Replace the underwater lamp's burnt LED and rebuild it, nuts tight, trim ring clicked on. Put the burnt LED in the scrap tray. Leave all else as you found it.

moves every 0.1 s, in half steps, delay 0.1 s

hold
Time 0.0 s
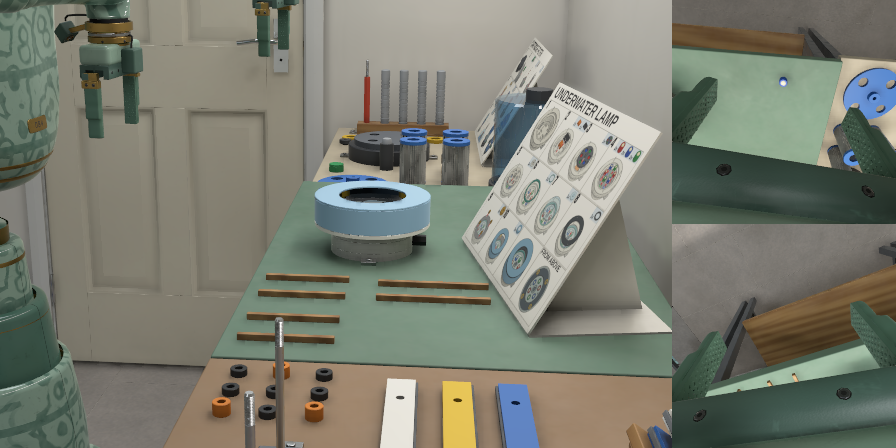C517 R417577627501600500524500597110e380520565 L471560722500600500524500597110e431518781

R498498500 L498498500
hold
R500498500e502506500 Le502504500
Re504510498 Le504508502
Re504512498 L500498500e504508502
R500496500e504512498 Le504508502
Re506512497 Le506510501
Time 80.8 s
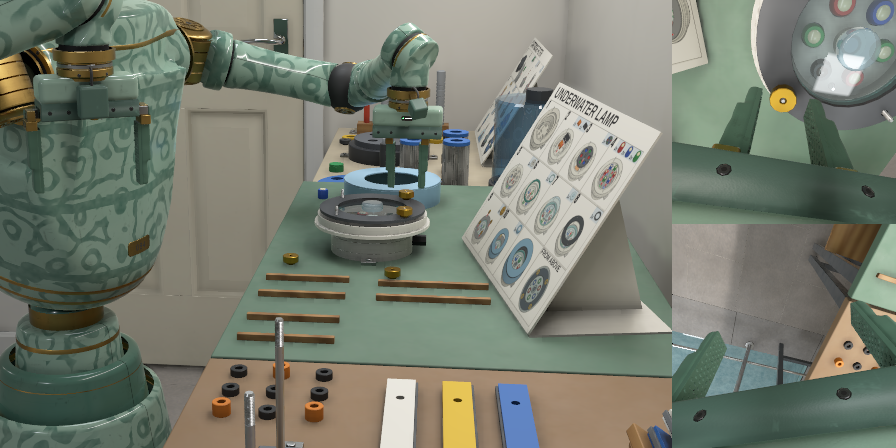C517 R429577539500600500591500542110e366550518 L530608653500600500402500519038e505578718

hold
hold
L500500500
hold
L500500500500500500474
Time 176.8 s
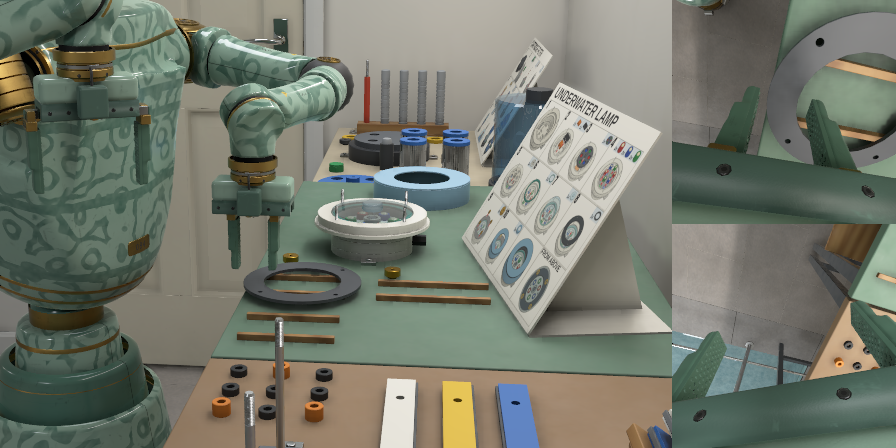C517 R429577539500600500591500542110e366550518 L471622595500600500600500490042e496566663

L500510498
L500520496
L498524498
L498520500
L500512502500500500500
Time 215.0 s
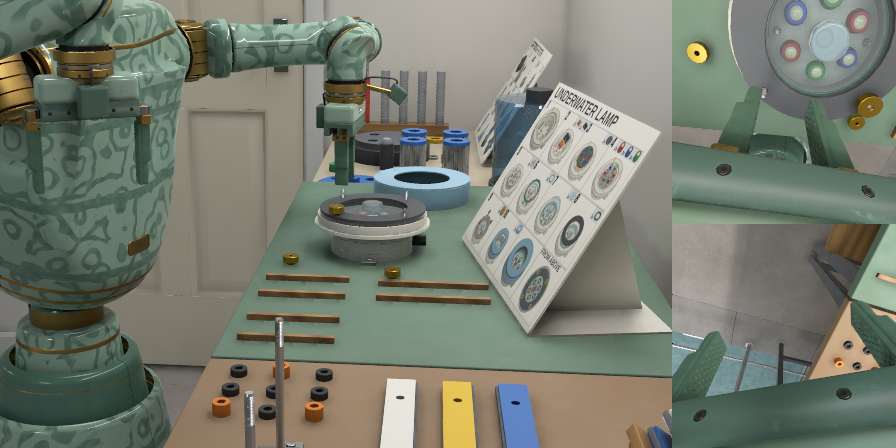C517 R429577539500600500591500542110e365550518 L505604656500600499500499400040e504552732

L512512587502388502500
L510526573500388502500
L508546553500390502500
L504562538502390502500
L502564522502404500500
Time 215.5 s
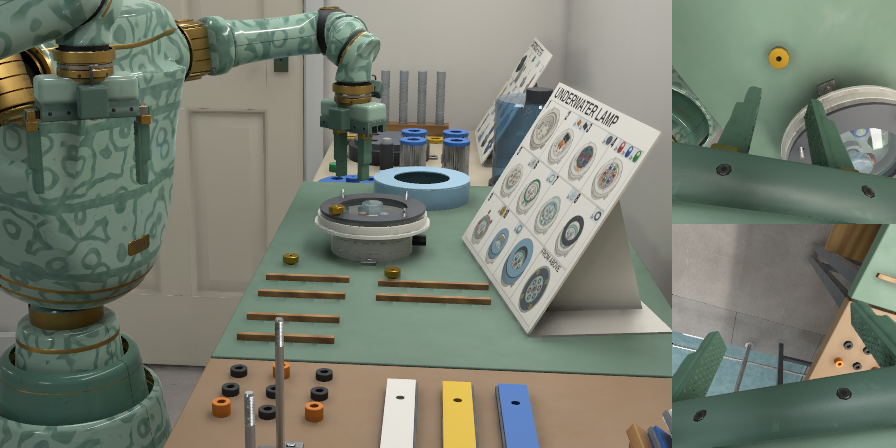C517 R429577539500600500591500542110e365550518 L508611675500600499585500448040e496553748

L501556510500426500500
L498534504500458500500
hold
hold
hold
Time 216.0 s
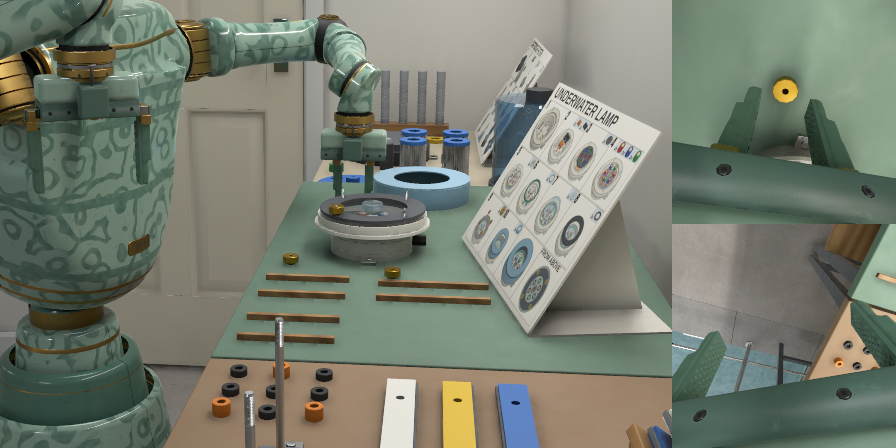C517 R429577539500600500591500542110e366550518 L508621677500600500600500491040e496555748

L502516500
L502534500
L502540502
L500534502
L498520500
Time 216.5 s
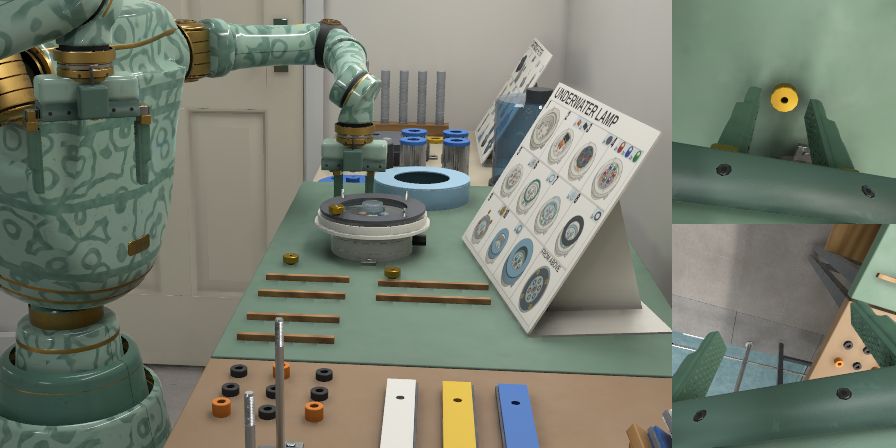C517 R429577539500600500591500542110e366550518 L508627677499600500600500491040e496559748

hold
L500500500
hold
L500500500500500500472
hold
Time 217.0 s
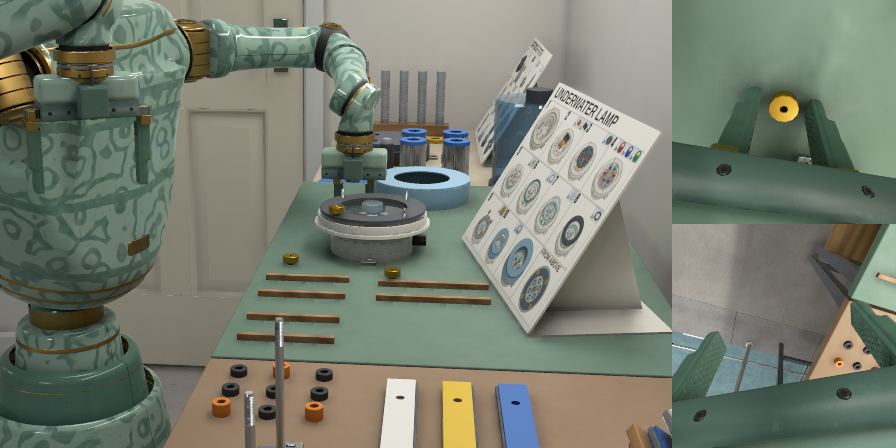C517 R429577539500600500591500542110e366550518 L508629677500600500600500490025e497559748

hold
hold
L500494500500494500500
L500472500500468500500
L500448500500438500500
L500428498500412500500
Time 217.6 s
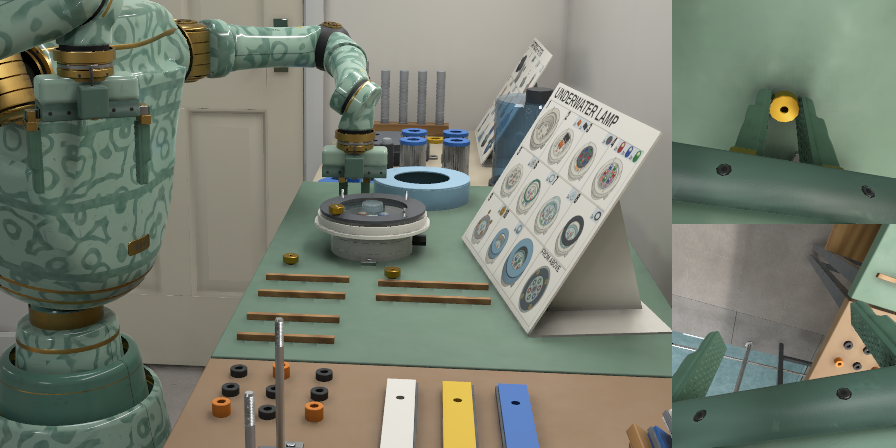C517 R429577539500600500591500542110e366550518 L508626677500600500600500506023e496556748

L502418496500396500500
L505418491500388502500
L509422489500388502500
L516430482500388502500
L523440473500386500500
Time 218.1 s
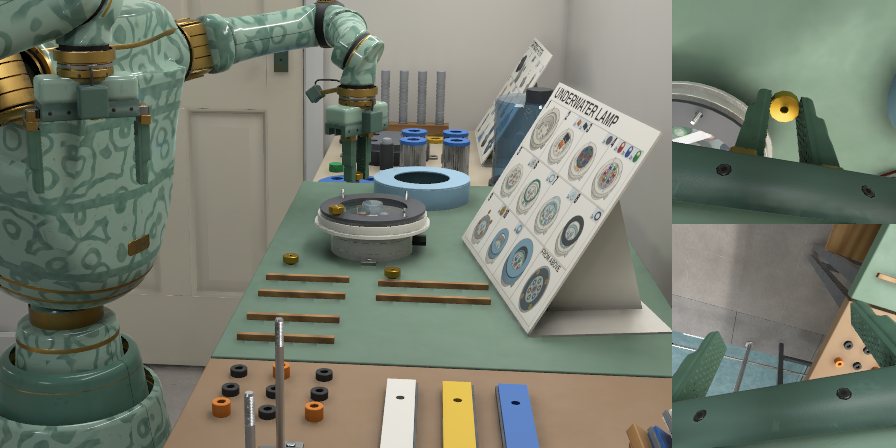C517 R429577539500600500591500542110e366550518 L510605675500600500552500585023e496543746

L536460460500388500500
L548480446500388500500e519450435
L557492437500388500500e523458421
L559496433500390500500
L554500440498402500500
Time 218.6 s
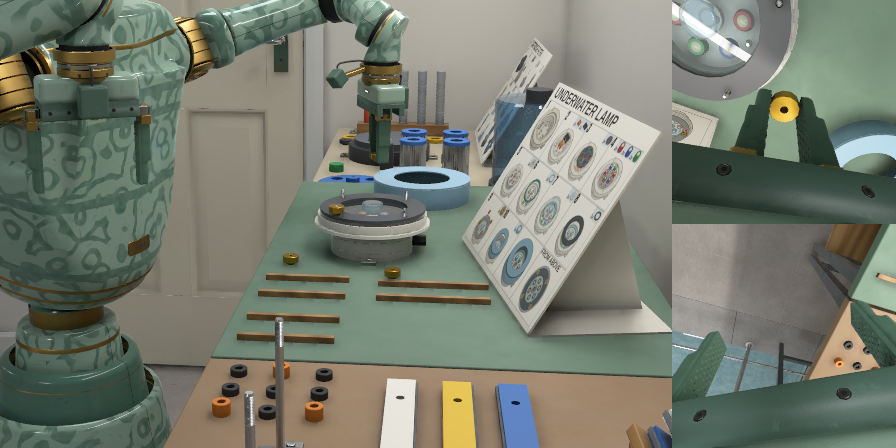C517 R429577539500600500591500542110e366550518 L522598662499600501453499588023e501532728

L547502448498418498500
L527508471500450498500
L509514489
L500512500
hold
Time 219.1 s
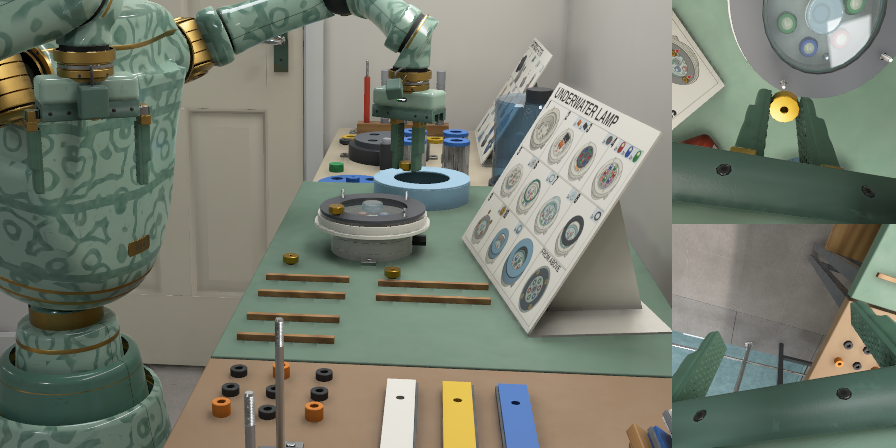C517 R429577539500600500591500542110e366550518 L530600653500600501417499556023e503530719

hold
hold
L500520504
L500540504
L500538504
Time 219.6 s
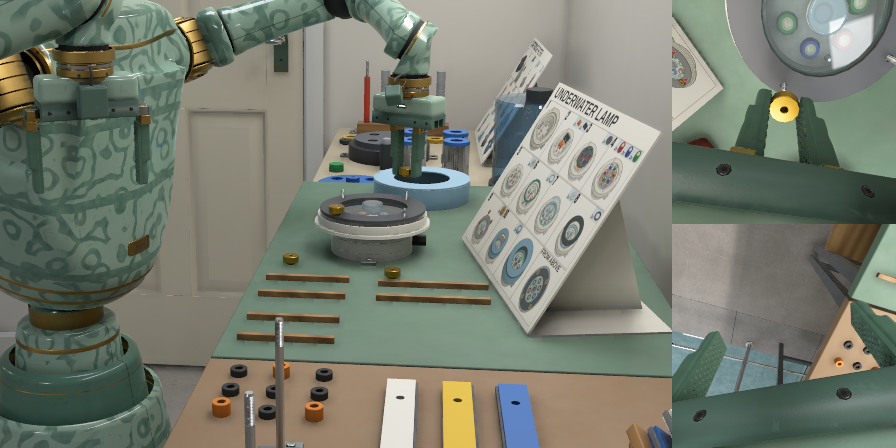C517 R429577539500600500591500542110e366550518 L530605654500600501417499556023e504533719

L500522502
L498514500
L498514500
L500514500
L500514500
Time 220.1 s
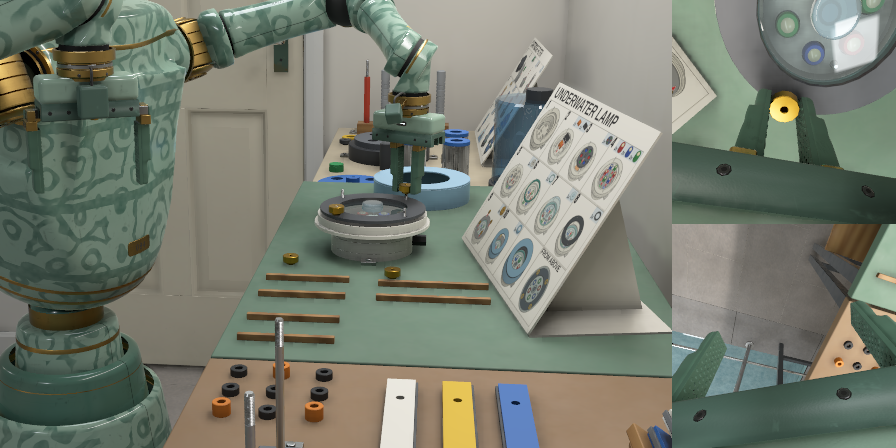C517 R429577539500600500591500542110e366550518 L530610654500600500417500556023e505535719

L500508500
hold
hold
L500500500500548498500
L500500502498598498500
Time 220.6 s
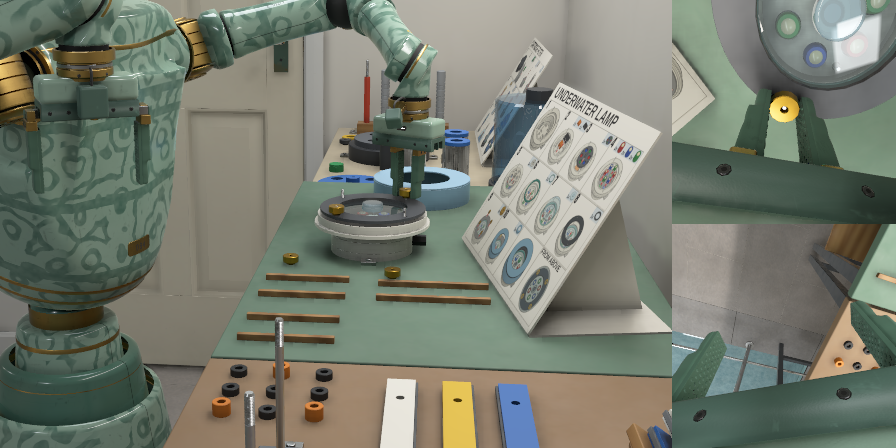C517 R429577539500600500591500542110e366550518 L530611654500600500419500559023e505536719

L500500502498622500500
L500500502500624498500
L498500502500624498500
L498500502500622500500
L498500504500622500500
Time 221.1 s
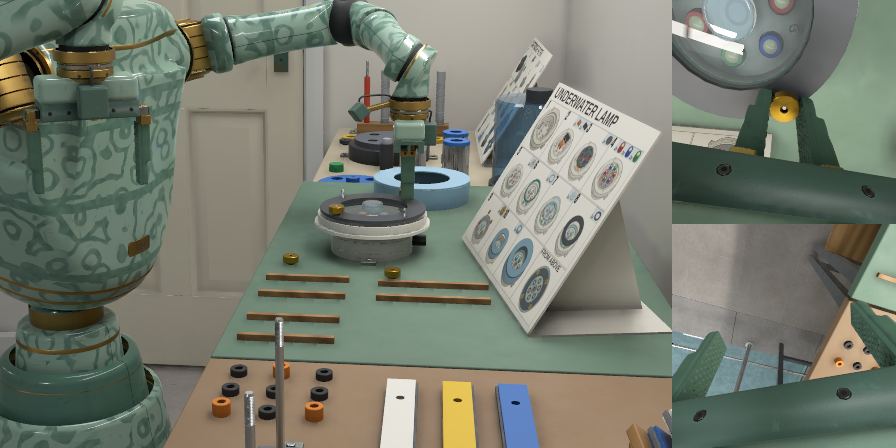C517 R429577539500600500591500542110e366550518 L530611653500600500526500596023e507545722

L498500504500622500500
L500500504500622500500
L501500506500622500500
L501500506500622500500
L501500506500622498500
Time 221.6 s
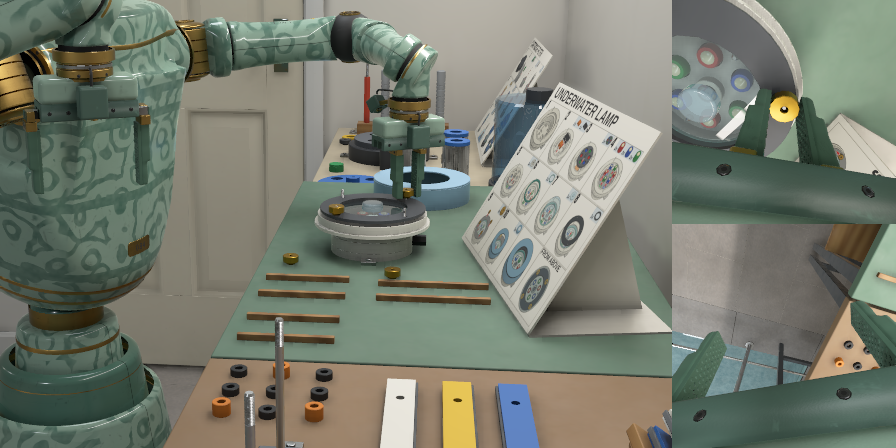C517 R429577538500600500591500542110e366550518 L530611653500600500598500519023e507553723

L501500506500622498500
L501500508500622498500
L503502508500622498500
L503502508500622498500
L503502508502624498500
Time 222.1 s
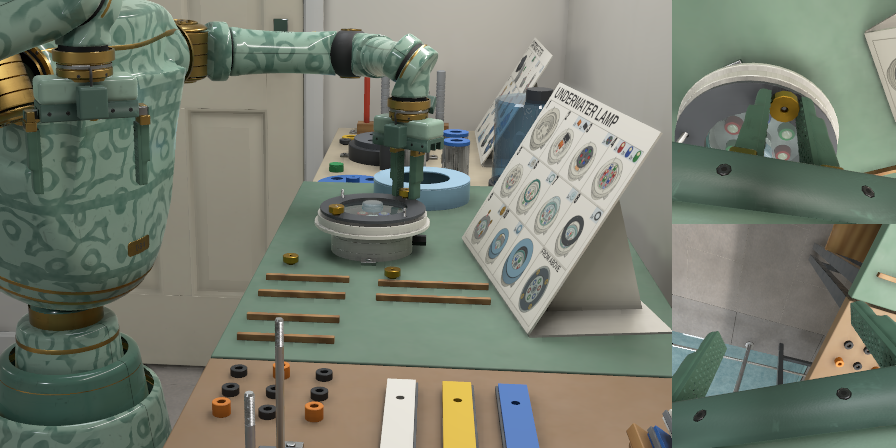C517 R429577538500600500591500542110e366550518 L529611653499600499568500427023e507559723

L503502508502624498500
L505502506500622498500
L505502506500620498500
L505502506500622498500
L505502506500622498500
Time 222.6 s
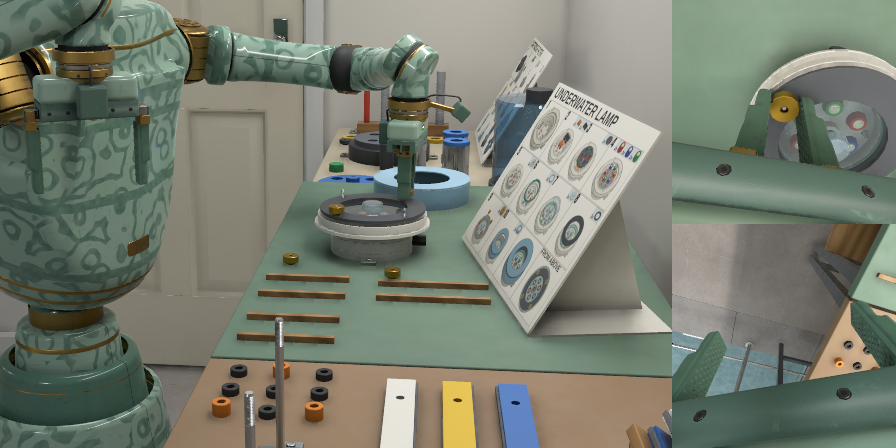C517 R429577539500600500591500542110e366550518 L529611653499600500453500412023e507568721

L505502506498622498500
L505502506498622498500
L505502506500622498500
L503502506500614498510
L502502504500572498500
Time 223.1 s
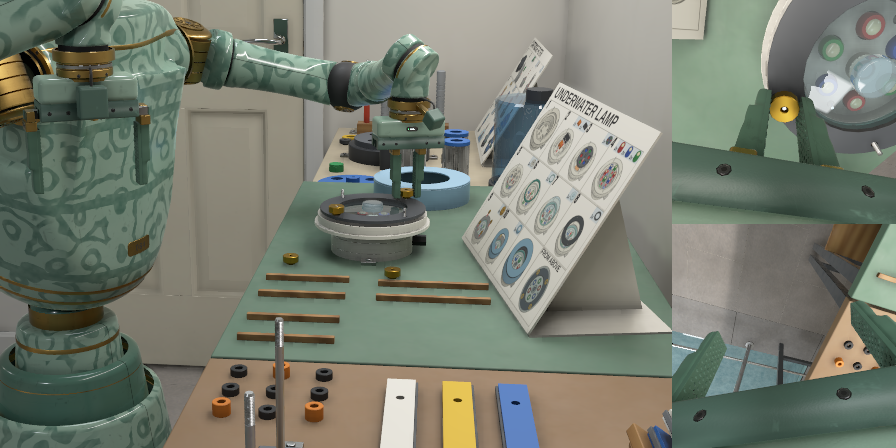C517 R429577539500600500591500542110e366550518 L530611653500600500400500502034e505576719

L500502502500528500500
hold
L498498498500492500500
L498498500500448500500
L500498502500404500500
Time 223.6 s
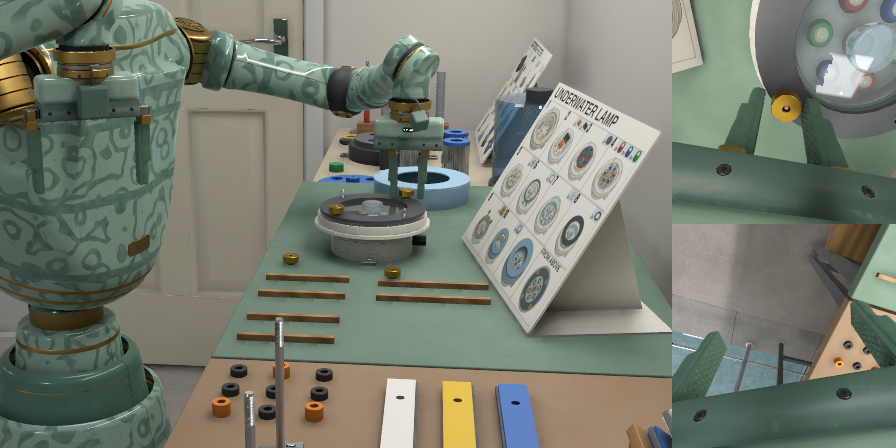C517 R429577539500600500591500542110e366550518 L530611654500600500400500500033e505576719

L500496500500382500500
L500498500500376500500
L498498500500378500500
L498498500500378500500
L498496500500378500500
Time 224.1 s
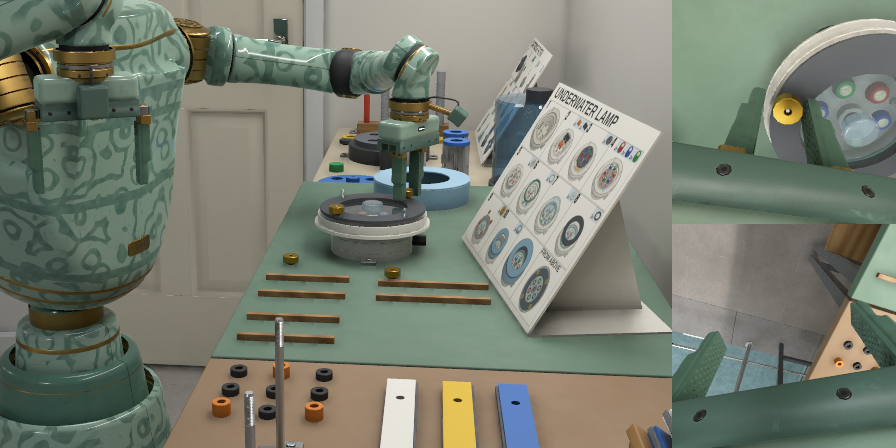C517 R429577539500600500591500542110e366550518 L530611654500600500455500411033e507567722

L500496500500376500500
L500498500500376500500
L500498500500378500500
L498498500500380500500
L498498500500378500500
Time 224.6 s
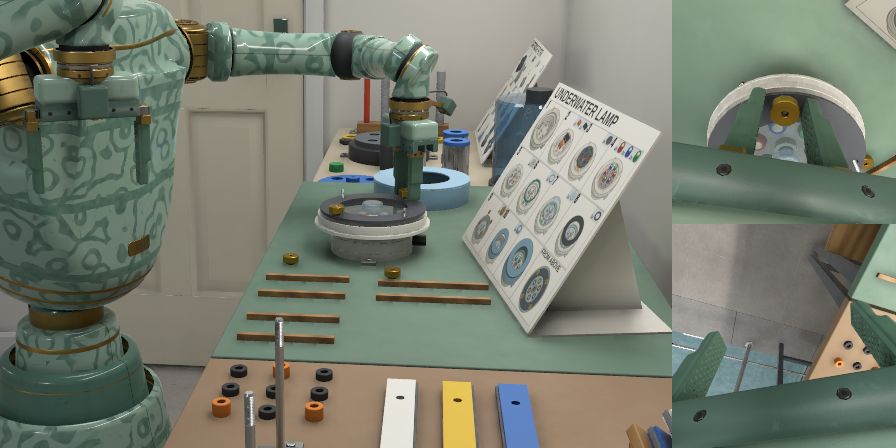C517 R429577539500600500591500542110e366550518 L530611654500600500561500421033e507559723

L498498500500378502500
L498498500500378502500
L498498500500378500500
L500498500500378500500
L500498500500376500500
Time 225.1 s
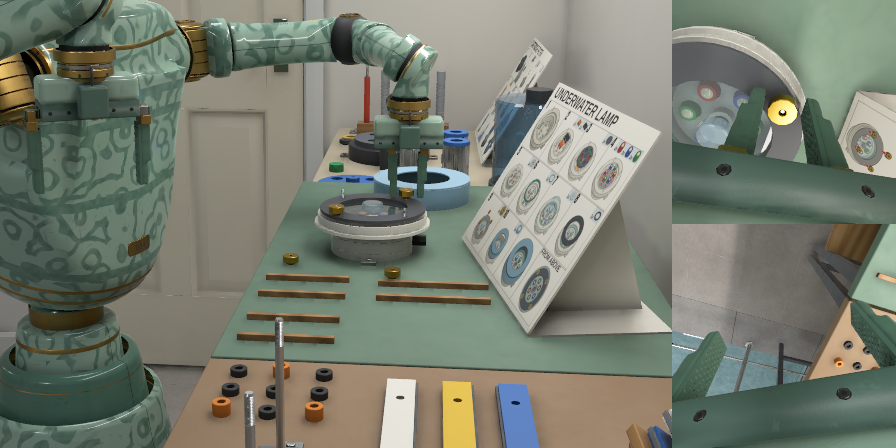C517 R429577539500600500591500542110e366550518 L530611654500600500598500520033e507551723

L500498500500378500500
L498498500500378500500
L498498500500378500500
L498496498500378502500
L498496498498378502500
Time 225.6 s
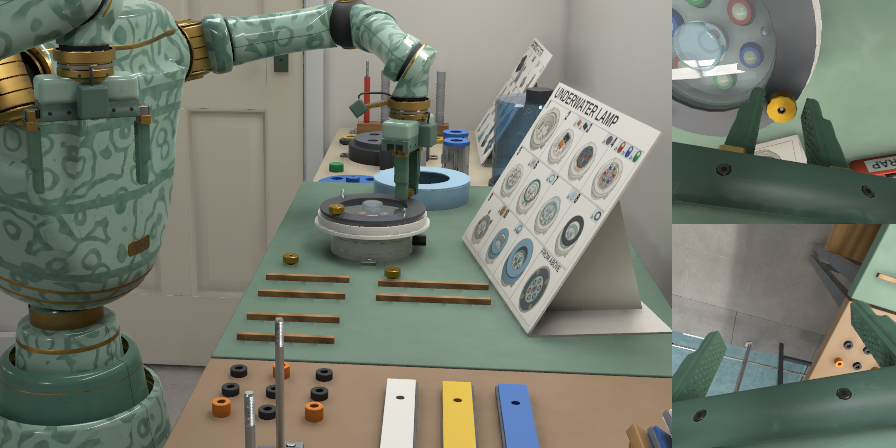C517 R429577539500600500591500542110e366550518 L530611653500600500524500597033e506544721

L500498500500376500500
L498498502500386500479
L498498500500428500500
L498498502500472500500
hold
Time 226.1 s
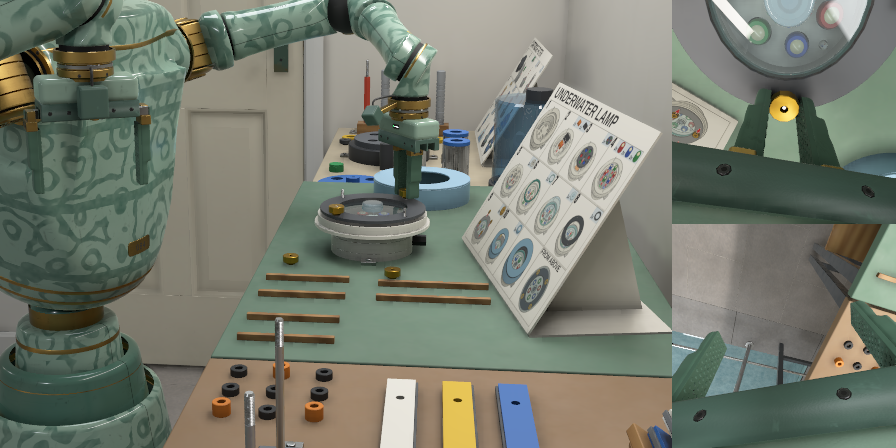C517 R429577539500600500591500542110e366550518 L530610653500600500449500586024e505538720

L498498502500508500500
L498498502500552500500
L500498502500596500500
L500498502500620500500
L500498502500624498500
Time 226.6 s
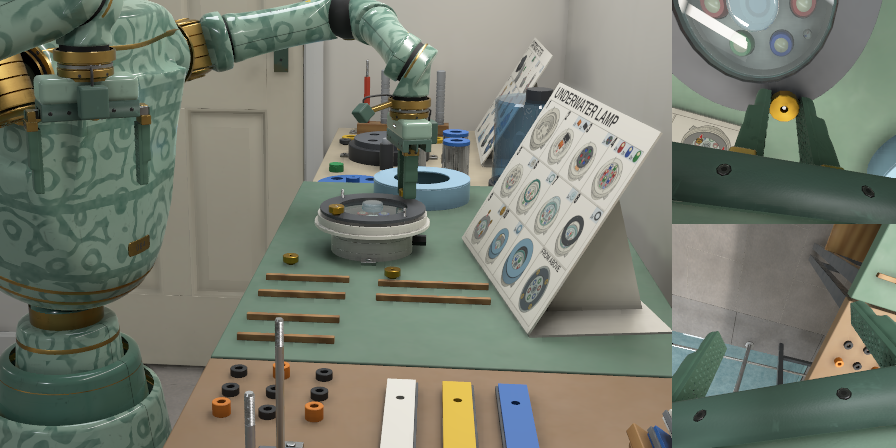C517 R429577539500600500591500542110e366550518 L530610653500600500504500600024e506543721

L500498502500624498500
L500498504500622498500
L500498504500622500500
L500498504500622500500
L500498504500624500500
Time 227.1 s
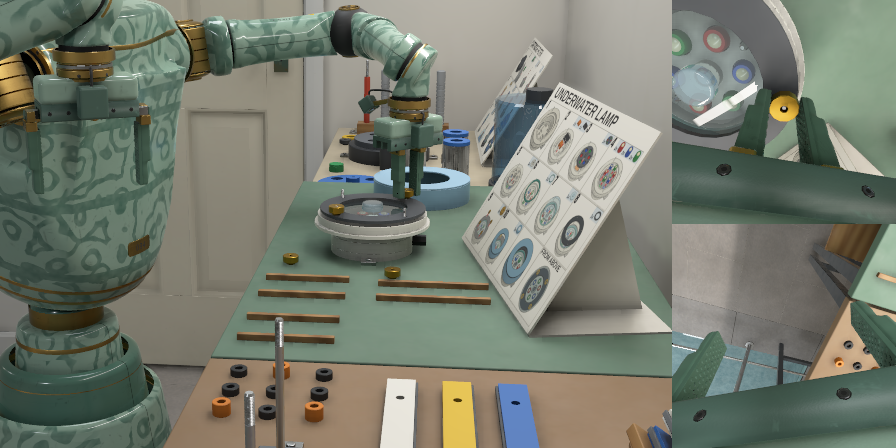C517 R429577539500600500591500542110e366550518 L530610653500600500592500539024e507551722

L501498506500622500500
L501498506500622500500
L501500506500622498500
L503500506500622498500
L503500506500622498500
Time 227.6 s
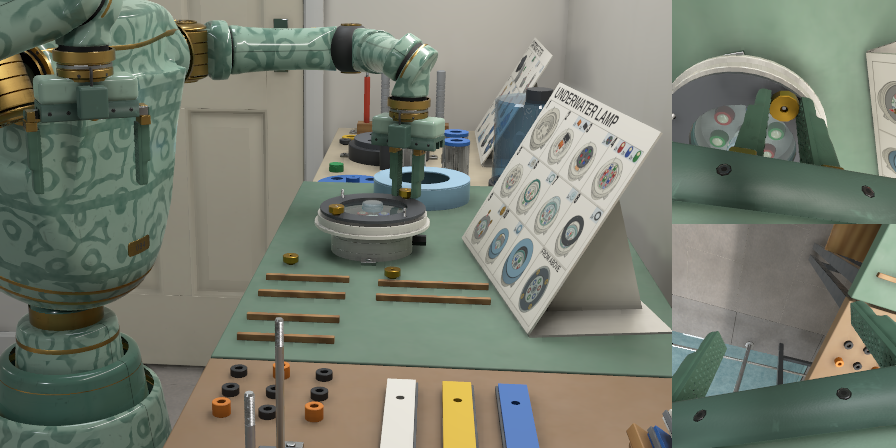C517 R429577538500600500591500542110e366550518 L529610653500600500576500435024e507558723

L503500506500622498500
L503500506500622498500
L503500506500624498500
L503500506500622498500
L503500506500622498500
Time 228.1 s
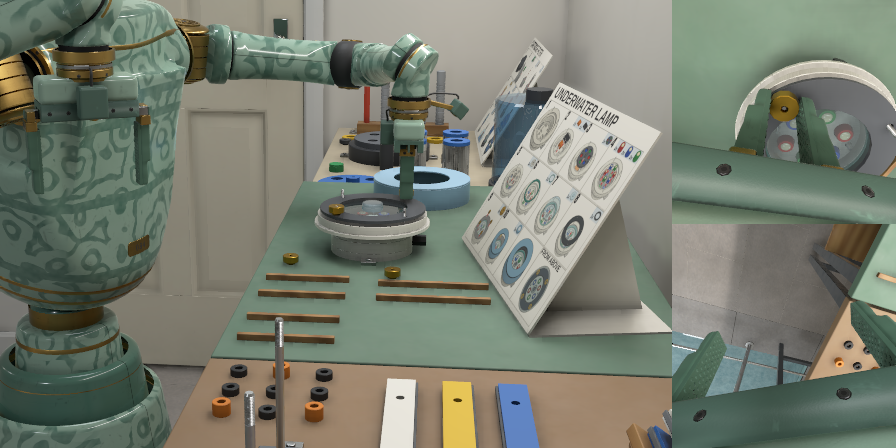C517 R429577538500600500591500542110e366550518 L529610653499600500474500403024e507566722

L503500506500622498500
L503500506500622498500
L503500506500622500500
L503500506500622500500
L503500506500616500510
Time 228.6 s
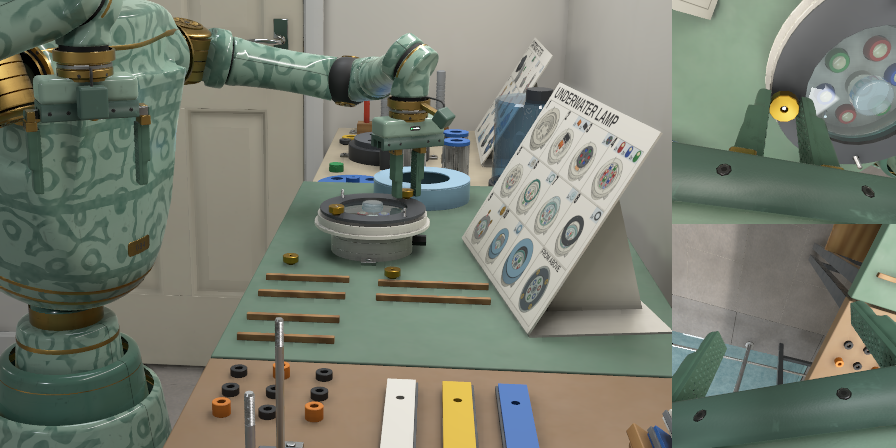C517 R429577538500600500591500542110e366550518 L529610653500600500402500481024e506574720

L503500506500572500509
L500500504500526500500
hold
L498498498500500500500
hold
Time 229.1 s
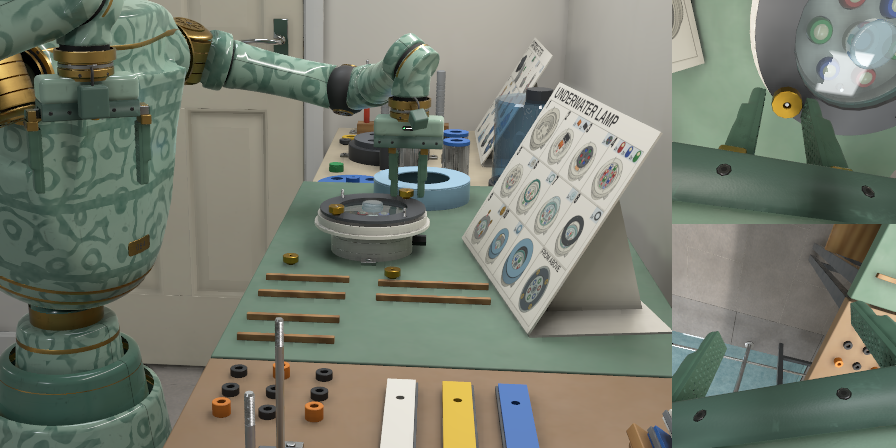C517 R429577539500600500591500542110e366550518 L530611654500600500401500514033e505576719

hold
L500500500500450500500
L500500500500400500500
L498498500500378500500e503472510
L498498500500380500500
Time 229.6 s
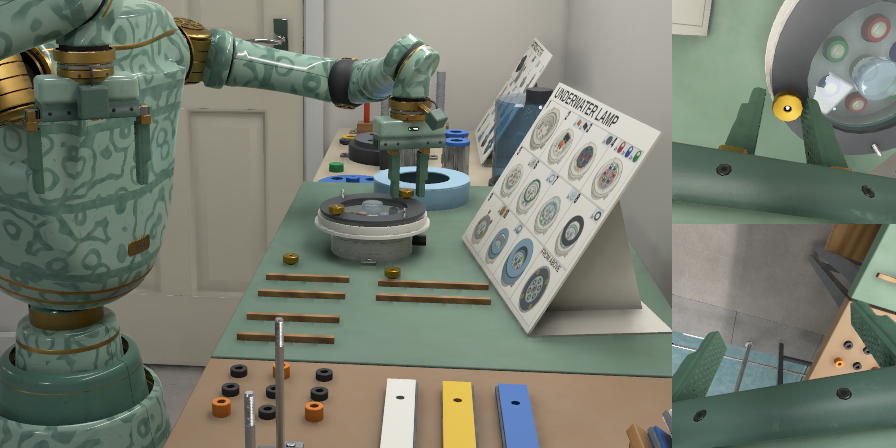C517 R429577539500600500591500542110e366550518 L530611653500600500409500458033e506572720

L498498500500378500500
L500498500500378500500
L500498500500378500500
L498498500500378500500
L498498500500378500500
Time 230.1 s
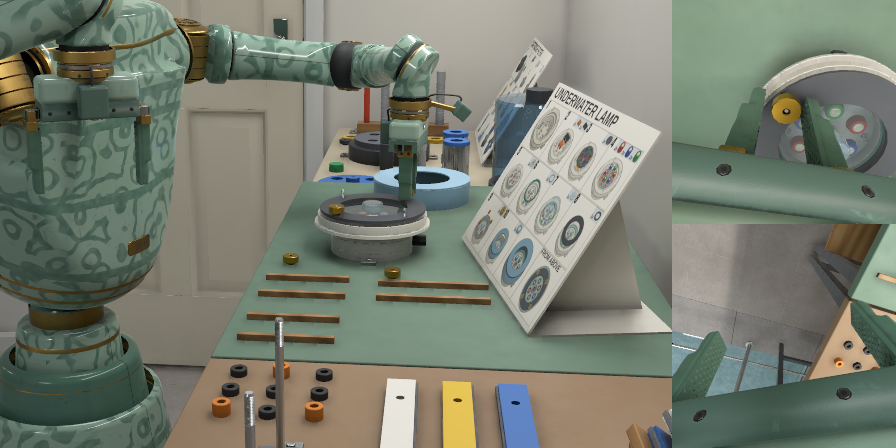C517 R429577539500600500591500542110e366550518 L530611653500600500498500400033e507563722

L498498500500376500500
L498498500500378500500
L498498500500378500500
L500498500500378500500
L500498500500376500500
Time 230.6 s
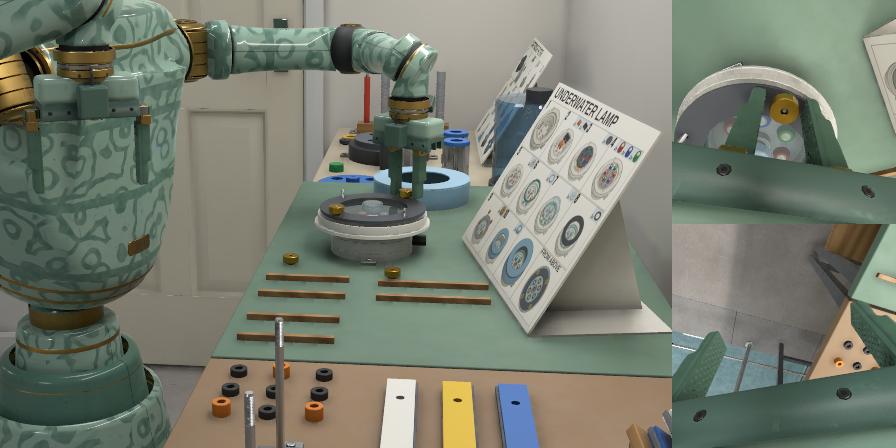C517 R429577539500600500591500542110e366550518 L530611653500600500589500455033e507556723

L498498500500378502500
L498498500500378502500
L498498500500378500500
L498498498500378500500
L498498498500378500500
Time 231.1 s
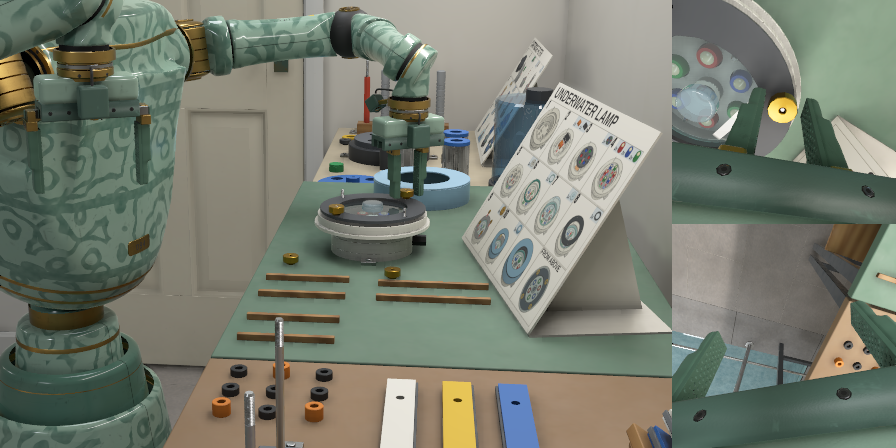C517 R429577539500600500591500542110e366550518 L530611653500600500579500561033e507548722

L500500500500378500500
L500500500500378500500
L498498500500376502500
L498498500500378502500
L498498500500388500479
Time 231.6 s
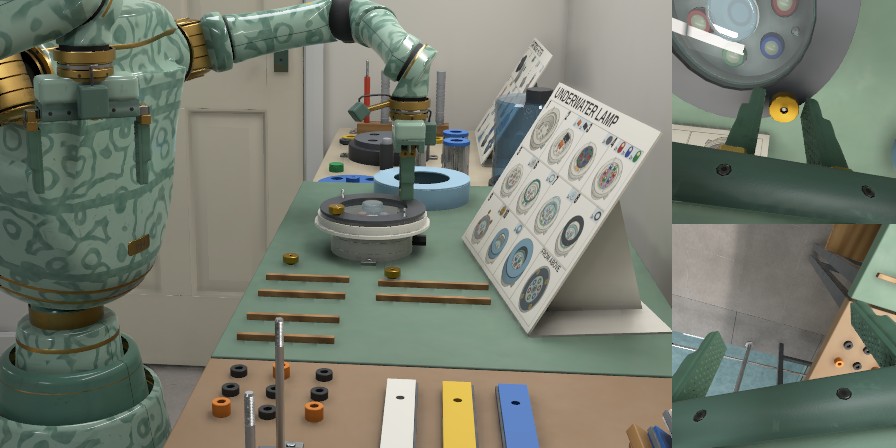C517 R429577539500600500591500542110e366550518 L530611653500600500479500598033e506541721

L500498500500428500500
L500498500500472500500
hold
L500498500500508500500
L500498500500552498500
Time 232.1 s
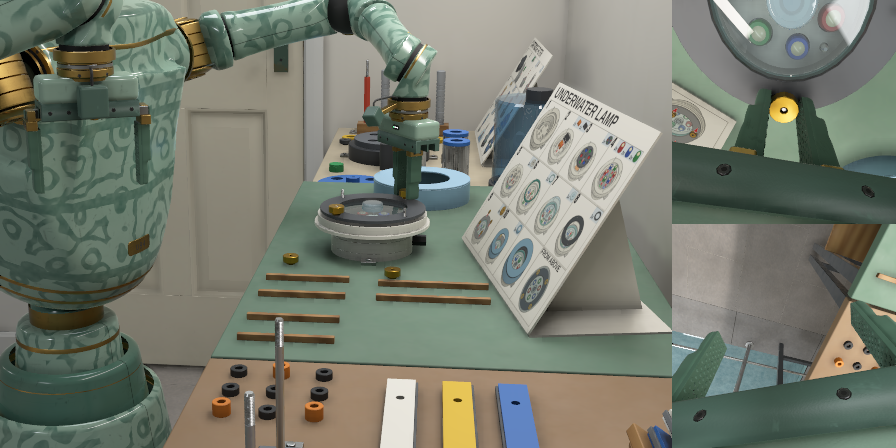C517 R429577539500600500591500542110e366550518 L530611653500600500451500587024e506539720

L500498502500596498500
L500498502498618500500
L500498502498622500500
L500498500498622498500
L500498500498622498500
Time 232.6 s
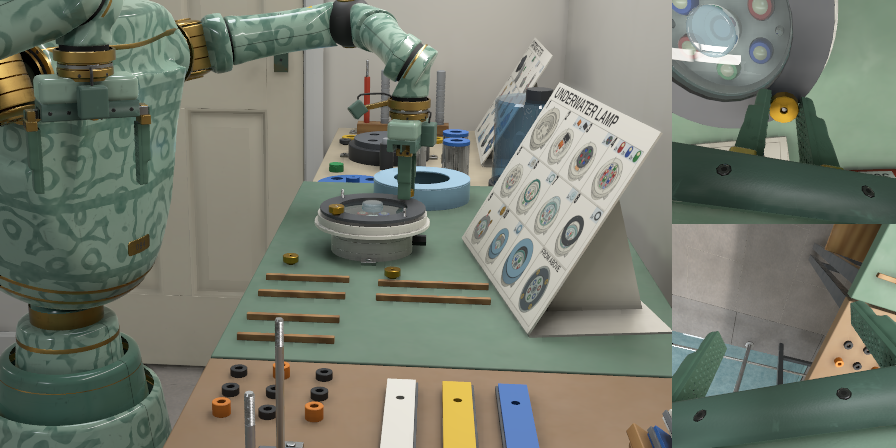C517 R429577539500600500591500542110e366550518 L530611653500600500547500588024e507546722

L500498502500622498500
L500498502500622500500
L500498502500622500500
L500498502498624500500
L500498502498624500500
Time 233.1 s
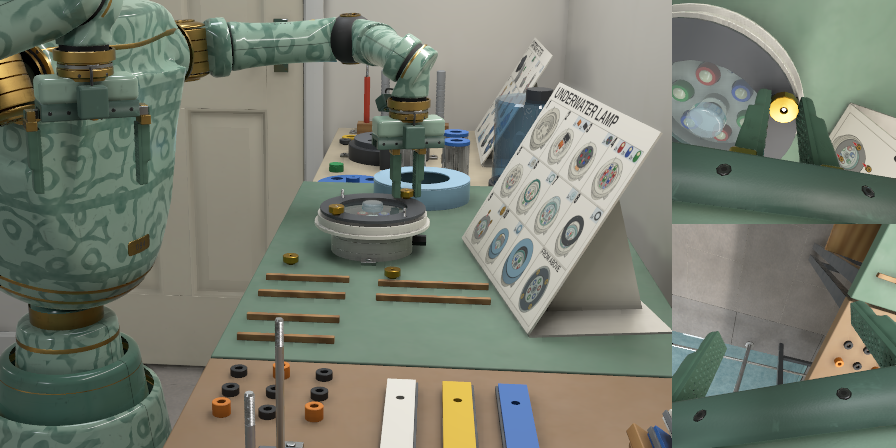C517 R429577539500600500591500542110e366550518 L530611653500600500600500508024e507552722

L500498502500624498500
L500498502500622498500
L500498502500622498500
L500498502500622498500
L500498502500624498500
